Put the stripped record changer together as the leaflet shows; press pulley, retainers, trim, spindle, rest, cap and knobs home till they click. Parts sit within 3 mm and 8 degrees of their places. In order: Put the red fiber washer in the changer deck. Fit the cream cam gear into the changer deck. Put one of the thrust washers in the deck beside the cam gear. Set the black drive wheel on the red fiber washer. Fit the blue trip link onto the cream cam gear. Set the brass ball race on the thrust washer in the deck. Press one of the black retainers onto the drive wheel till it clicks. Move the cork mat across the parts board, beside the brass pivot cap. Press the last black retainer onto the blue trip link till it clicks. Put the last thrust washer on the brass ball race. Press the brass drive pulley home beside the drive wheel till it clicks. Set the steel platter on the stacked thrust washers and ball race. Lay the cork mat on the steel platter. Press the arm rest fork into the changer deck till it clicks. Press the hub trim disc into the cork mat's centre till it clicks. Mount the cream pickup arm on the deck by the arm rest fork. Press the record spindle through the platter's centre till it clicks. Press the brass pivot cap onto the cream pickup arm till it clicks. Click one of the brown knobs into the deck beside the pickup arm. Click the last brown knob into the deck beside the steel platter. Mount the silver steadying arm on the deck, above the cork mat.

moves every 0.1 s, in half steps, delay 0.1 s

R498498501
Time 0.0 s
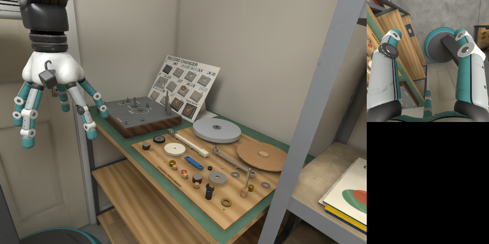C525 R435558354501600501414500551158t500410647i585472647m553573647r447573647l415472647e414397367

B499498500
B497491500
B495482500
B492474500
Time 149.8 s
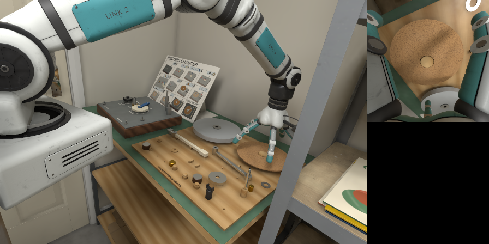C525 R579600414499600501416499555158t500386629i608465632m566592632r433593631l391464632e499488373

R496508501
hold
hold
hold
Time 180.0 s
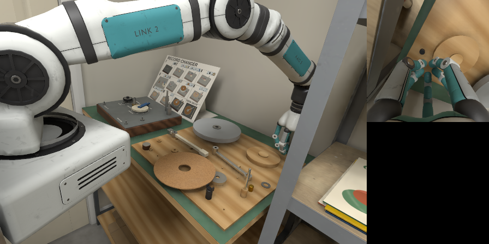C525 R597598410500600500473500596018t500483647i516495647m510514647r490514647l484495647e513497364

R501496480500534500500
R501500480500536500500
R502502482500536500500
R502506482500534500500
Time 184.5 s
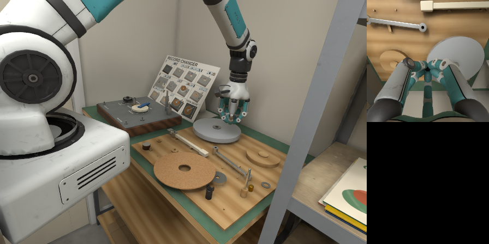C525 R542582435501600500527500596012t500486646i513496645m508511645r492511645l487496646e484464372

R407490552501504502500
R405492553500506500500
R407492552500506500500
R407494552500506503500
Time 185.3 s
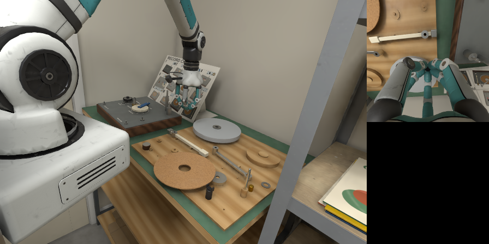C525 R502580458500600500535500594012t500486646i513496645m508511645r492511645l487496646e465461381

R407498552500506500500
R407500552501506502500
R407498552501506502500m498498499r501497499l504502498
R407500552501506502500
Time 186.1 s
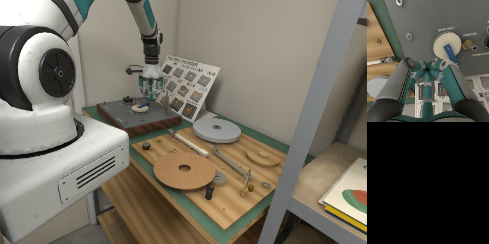C525 R459583482501600499543501590012t500486646i513496645m508511645r492511646l487496646e449469393

R432530536
R462532519501502502500m499497499
R487530506
R500518497
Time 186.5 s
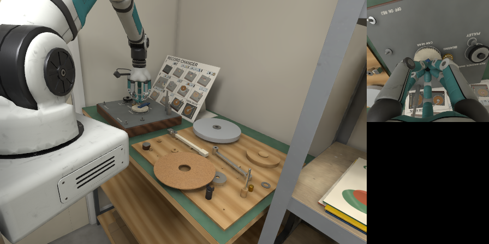C525 R452589486500600499544501590012t500486646i513496645m508511646r492511646l487496646e445475398

R502506496
R500500497
Rm498498498
Rl505501497
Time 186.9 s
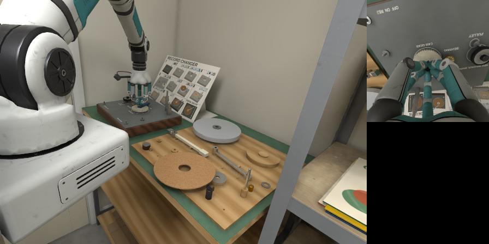C525 R451591486500600500544500590012t500486646i513496645m508511646r492511645l487496646e445476398

hold
hold
Rr502498499l504501498
R502496496
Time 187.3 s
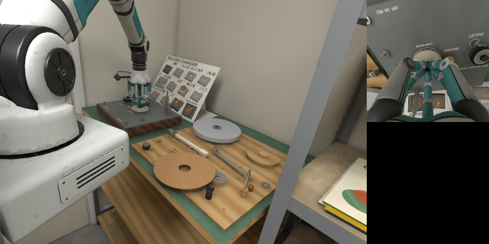C525 R452590486500600500544500590012t500486646i513496646m508511645r492511646l487496645e445476398

R504496495
Rr502497498
R502498496
hold
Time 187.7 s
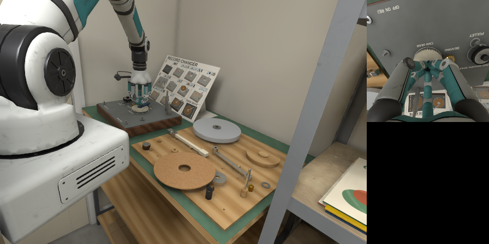C525 R452590486500600500544500590012t500486646i513496646m508511645r492511646l487496645e445475398

hold
R502500499
R503502500
R503504500
R502504499
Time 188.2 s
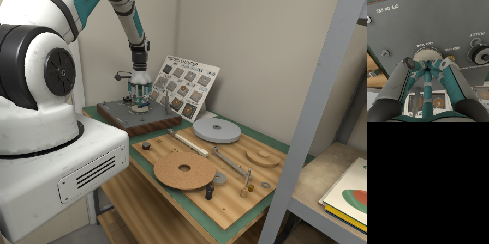C525 R452591486500600500544500590012t500486646i513496646m508511645r492511645l487496645e445476399

R500504497
R500504497
R500504497
hold
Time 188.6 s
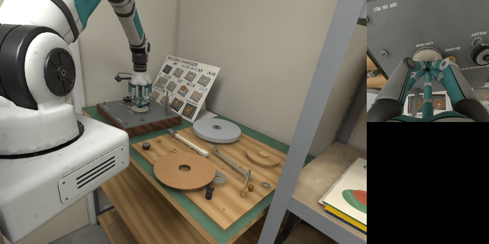C525 R452592486500600500544500590012t500486646i513496646m508511645r492511645l487496645e445477399

hold
hold
Rt500501499i498500499m499499499r501499499l502501499
Rt500499500i499500500m500499500r500499500l501500500
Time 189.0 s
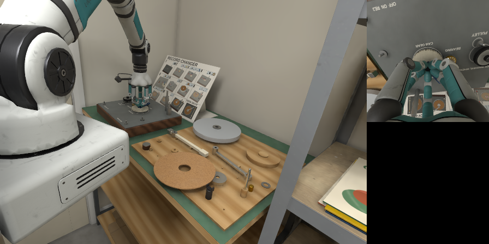C525 R452593486500600500544500590012t500486646i513496646m508511645r492511645l487496645e445477399

Ri501500500m500501500r500501500l499500500
Rt500499500i501500500m501501500r499501500
Rt500499500i501500500m501501500l499500500
Rt500498500i502499500m501501500r499501500l499499500
Rm501502500r499501500l498499500
Ri502499500r499502500
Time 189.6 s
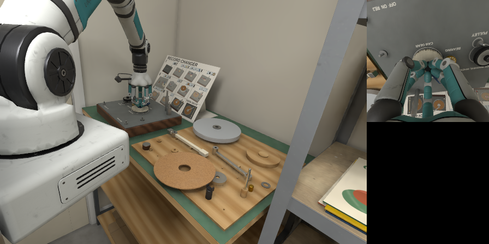C525 R452593486500600500544500590016t500483646i515495646m509513646r491513646l485495646e445477399

R500494497t500499500i502499500m501502500r498502500l498499500
R500486497t500498501m501502501r498502501l498500501
R500482497i502500501m501502501l498500501
R500486497r499501501
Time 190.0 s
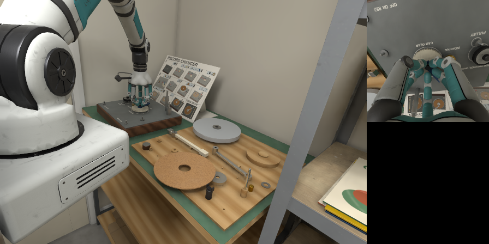C525 R452591486500600500544500590021t500481646i517494646m511515646r489515646l483494646e445476399

R500490497
R500494497r500501500
hold
hold
hold
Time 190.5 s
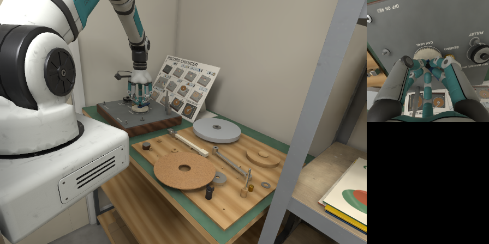C525 R452590486500600500544500590022t500481647i518494647m511515646r489516646l482494647e445476398

Rt500504500i496501500m499498500r502497500l503501500
Rt500505500i495501500m498496500r503496500l505501500
Rt500505500i495501500
Rt500504500i495501500m497496500r503496500l504501500
Rt500503499i495502498m497497498r502496498l504502498
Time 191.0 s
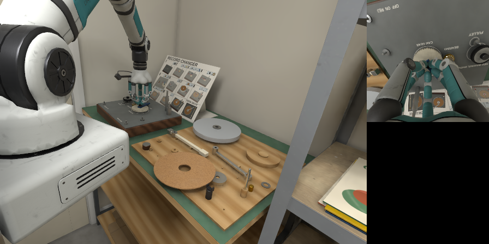C525 R452590486500600500544500590011t500487647i513496647m508511647r492511647l487496647e445476398

Rt500509495i487504492m492490493r507489493l512504493
Rt500501500i499501499m500499500r500499500l501500500
Rt500502499i496501498m499498499r502498499l503501499
Ri497501499
Rt500500501i501500501m500500501r500500501l500500501
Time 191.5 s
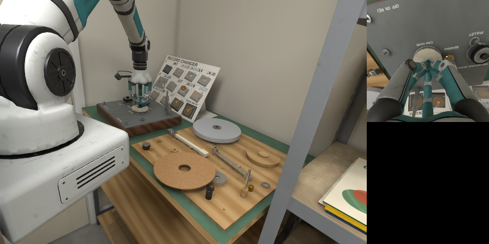C525 R452590486500600500544500590010t500487647i512496647m508511647r493510647l488496647e445476398

Rt500499501
hold
R500500497
R500504497
R500508497
R500510497
R502512496
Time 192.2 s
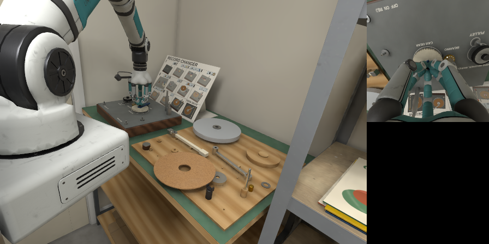C525 R452591486500600500544500590010t500487647i512496647m508510647r493510647l488496647e445476399

R502514496l501500499
R500514497t500501499i499500499
Rt500502499r501499499
hold
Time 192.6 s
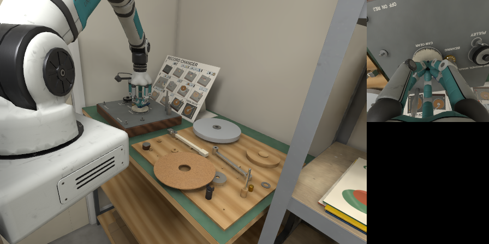C525 R452592487500600500544500590010t500487647i512496647m508510647r492510647l487496647e445477399

Ri498501500m499499499l502501499
Rt500503499
hold
hold
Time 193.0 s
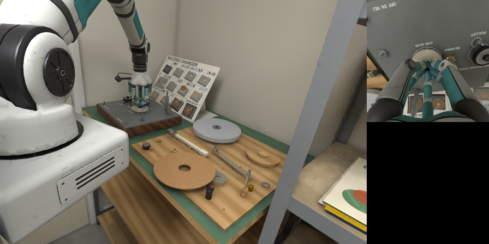C525 R452592487500600500544500590010t500487647i512496647m507510646r492510647l487496647e445477399

R502504496t500499499i502500499m501502500r499502499l499500499
R502498496t500495499i506498499m504505500r496505499l495499499
Rt500494499i507498499m504506500r496506499l494499499
Rt500495499r497505500l494499500
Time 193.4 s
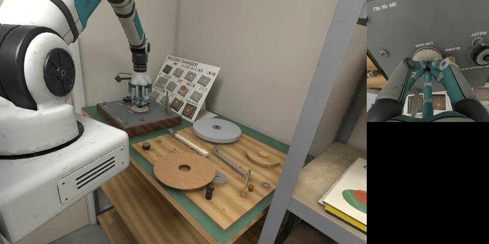C525 R452592487500600500544500590018t500483646i516495646m510514646r490514646l484495646e445477399

Rt500498500i502499501m501502501r499502501l497499501
Rl499499501
Rt500500501
Rm500499500l501500500
R500496497
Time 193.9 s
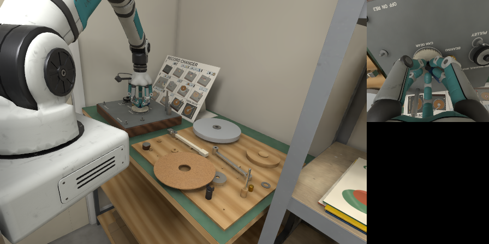C525 R452592486500600500544500590023t500481647i518494647m511516647r489516646l481494647e445477399

R500488497
R503480493
R514472482500502500500
R531470468500506500500
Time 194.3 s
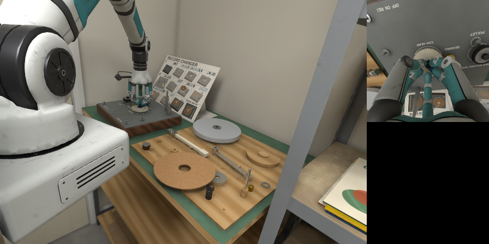C525 R454589485500600500545500589023t500481647i518494647m511515647r489516646l482494646e446474397

R552472449500510500500
R567478433500512500500
R576482424500514500500
R578488423500514500500
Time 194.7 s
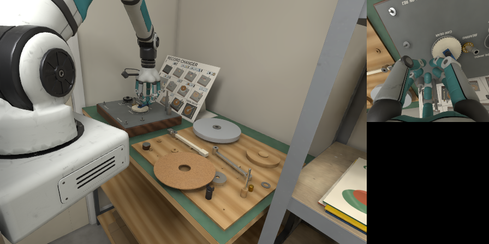C525 R467584473500600500552500585022t500481647i518494647m511515647r489516646l482494646e451465389

R576492424500514500500
R576494424500514500500
R578494423500514500500
R578494423499516498500
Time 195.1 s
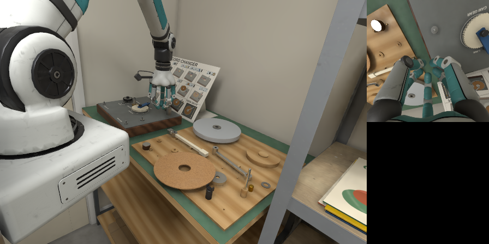C525 R483583457500600501561500579022t500481647i518494647m511515647r489516646l482494646e458458380

R578496423499516498500
R578498423500514500500
R578498423500514500500
R578498423499514498500
